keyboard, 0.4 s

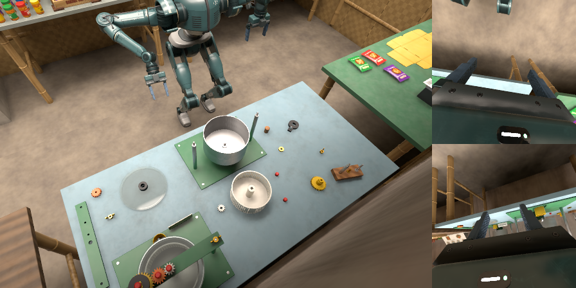R -262 980 951, 28 70 -66, 92 0 40, 65. L 264 801 1271, 0 100 0, 87 0 49, 110. Base. Camera 1061, 4 84 55, 100 -5 0

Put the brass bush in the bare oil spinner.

B 46 -22 0.2
